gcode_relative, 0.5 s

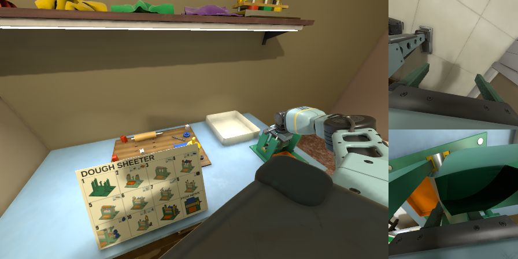R 307 -802 893, -6 -21 -98, 96 -27 0, 48. L 14 323 417, -1 0 -100, 2 100 0, 110. Base. Camera 108 -50 1441, 67 -46 -59, -57 -82 0

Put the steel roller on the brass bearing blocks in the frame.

T1 G91 G1 X0.1 Y-0.4 Z-2.0 A-0.1 B0.1 C0.0 S62.7
